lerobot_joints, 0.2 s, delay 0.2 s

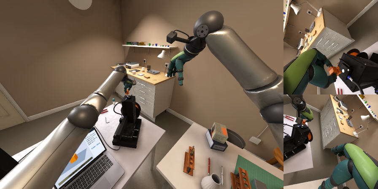R joints 100 35 -56 90 71 -103 38, 580 -167 580, 0 0 -100, 99 17 0, 96, tips 15 -12 123, 21 106 124, 4 106 125, -13 107 122, -28 104 102. L joints 86 -1 -38 27 33 -67 -21, 823 109 387, 18 29 -94, -84 54 1, 7, tips 15 -32 124, 15 -62 125, 7 -45 63, -10 -43 56, -22 -41 51. Camera 141 -1 738, 87 -1 -49, -1 -100 0
{"right_j1.pos": 99.8, "right_j2.pos": 34.8, "right_j3.pos": -55.6, "right_j4.pos": 89.8, "right_j5.pos": 71.4, "right_j6.pos": -102.6, "right_j7.pos": 38.1, "right_grip.pos": 100, "right_thumb_x.pos": 14.9, "right_thumb_y.pos": -12.0, "right_thumb_z.pos": 123.1, "right_index_x.pos": 21.1, "right_index_y.pos": 105.6, "right_index_z.pos": 124.2, "right_middle_x.pos": 3.9, "right_middle_y.pos": 106.3, "right_middle_z.pos": 125.3, "right_ring_x.pos": -12.6, "right_ring_y.pos": 106.7, "right_ring_z.pos": 121.6, "right_little_x.pos": -28.2, "right_little_y.pos": 104.3, "right_little_z.pos": 102.2, "left_j1.pos": 86.4, "left_j2.pos": -1.0, "left_j3.pos": -38.3, "left_j4.pos": 26.5, "left_j5.pos": 33.3, "left_j6.pos": -66.9, "left_j7.pos": -21.3, "left_grip.pos": 7, "left_thumb_x.pos": 15.3, "left_thumb_y.pos": -31.8, "left_thumb_z.pos": 123.7, "left_index_x.pos": 15.4, "left_index_y.pos": -61.9, "left_index_z.pos": 124.9, "left_middle_x.pos": 6.7, "left_middle_y.pos": -44.8, "left_middle_z.pos": 62.7, "left_ring_x.pos": -10.1, "left_ring_y.pos": -43.1, "left_ring_z.pos": 55.8, "left_little_x.pos": -21.8, "left_little_y.pos": -41.5, "left_little_z.pos": 51.1}

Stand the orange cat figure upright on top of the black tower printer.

{"right_j1.pos": 99.8, "right_j2.pos": 34.8, "right_j3.pos": -55.6, "right_j4.pos": 89.8, "right_j5.pos": 71.4, "right_j6.pos": -102.6, "right_j7.pos": 38.1, "right_grip.pos": 100, "right_thumb_x.pos": 14.9, "right_thumb_y.pos": -12.0, "right_thumb_z.pos": 123.1, "right_index_x.pos": 21.1, "right_index_y.pos": 105.6, "right_index_z.pos": 124.3, "right_middle_x.pos": 3.9, "right_middle_y.pos": 106.3, "right_middle_z.pos": 125.3, "right_ring_x.pos": -12.6, "right_ring_y.pos": 106.7, "right_ring_z.pos": 121.6, "right_little_x.pos": -28.2, "right_little_y.pos": 104.3, "right_little_z.pos": 102.2, "left_j1.pos": 85.1, "left_j2.pos": -0.2, "left_j3.pos": -38.4, "left_j4.pos": 29.2, "left_j5.pos": 33.0, "left_j6.pos": -67.7, "left_j7.pos": -20.4, "left_grip.pos": 0, "left_thumb_x.pos": 16.3, "left_thumb_y.pos": -42.6, "left_thumb_z.pos": 120.7, "left_index_x.pos": 16.9, "left_index_y.pos": -51.2, "left_index_z.pos": 121.7, "left_middle_x.pos": 6.6, "left_middle_y.pos": -44.9, "left_middle_z.pos": 62.7, "left_ring_x.pos": -10.4, "left_ring_y.pos": -42.6, "left_ring_z.pos": 55.9, "left_little_x.pos": -21.1, "left_little_y.pos": -40.7, "left_little_z.pos": 51.4}
